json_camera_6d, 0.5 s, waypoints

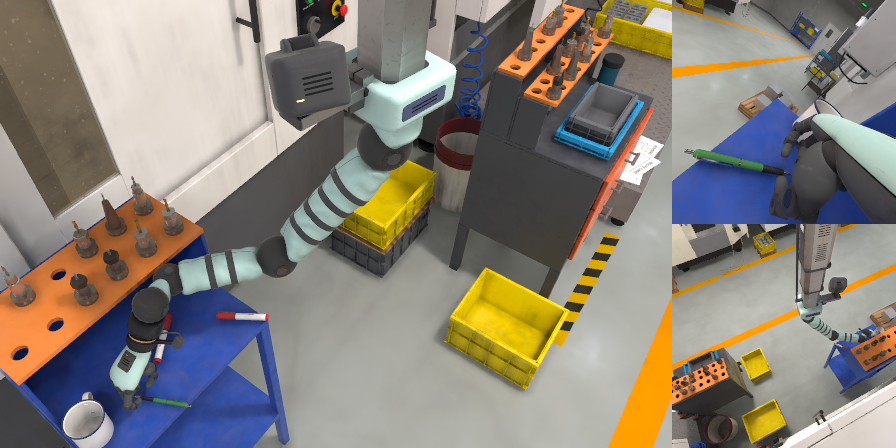R -446 393 1299, 1 67 74, -51 64 -58, 14, tips 16 26 108, 23 67 110, 5 43 75, -11 40 67, -27 38 60. Base. Camera 1241, -1 -67 -74
{"arm": {"position": [-0.446, 0.393, 1.299], "rotation": [0.861, 0.371, -0.347, -0.508, 0.638, -0.579], "gripper": 0.014, "thumb": [0.016, 0.026, 0.108], "index": [0.023, 0.067, 0.110], "middle": [0.005, 0.043, 0.075], "ring": [-0.011, 0.040, 0.067], "little": [-0.027, 0.038, 0.060]}, "base": [0.000, 0.000, 0.000]}

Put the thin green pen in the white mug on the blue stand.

{"arm": {"position": [-0.446, 0.413, 1.318], "rotation": [0.861, 0.372, -0.347, -0.509, 0.637, -0.579], "gripper": 0.014, "thumb": [0.016, 0.026, 0.109], "index": [0.023, 0.067, 0.111], "middle": [0.005, 0.044, 0.075], "ring": [-0.011, 0.040, 0.067], "little": [-0.027, 0.038, 0.060]}, "base": [0.000, 0.000, 0.000]}
